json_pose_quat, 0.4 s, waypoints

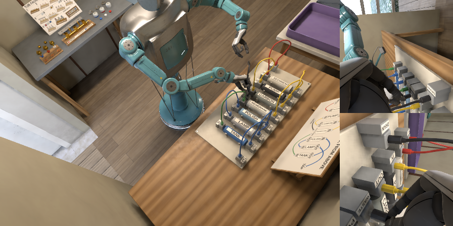R 595 104 106, 75 -15 -64, 20 98 1, 0, tips 12 38 125, 16 55 126, 6 43 66. L 436 282 169, 77 -13 -63, 17 99 0, 17, tips 15 -24 124, 15 -70 126, 6 -44 74. Base. Camera 870 -546 1147, -45 21 -87, 70 69 -20
{"right": {"position": [0.595, 0.104, 0.106], "rotation": [0.423, 0.091, 0.901, -0.039], "gripper": 0.000, "thumb": [0.012, 0.038, 0.125], "index": [0.016, 0.055, 0.126], "middle": [0.006, 0.043, 0.066]}, "left": {"position": [0.436, 0.282, 0.169], "rotation": [0.429, 0.075, 0.899, -0.038], "gripper": 0.017, "thumb": [0.015, -0.024, 0.124], "index": [0.015, -0.070, 0.126], "middle": [0.006, -0.044, 0.074]}, "base": [0.000, 0.000, 0.000]}

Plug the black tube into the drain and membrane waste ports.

{"right": {"position": [0.593, 0.098, 0.086], "rotation": [0.417, 0.092, 0.903, -0.044], "thumb": [0.016, 0.052, 0.121], "index": [0.018, 0.039, 0.121], "middle": [0.006, 0.044, 0.063]}, "left": {"position": [0.437, 0.282, 0.169], "rotation": [0.428, 0.075, 0.900, -0.038], "gripper": 0.018, "index": [0.015, -0.069, 0.125], "middle": [0.006, -0.043, 0.073]}}
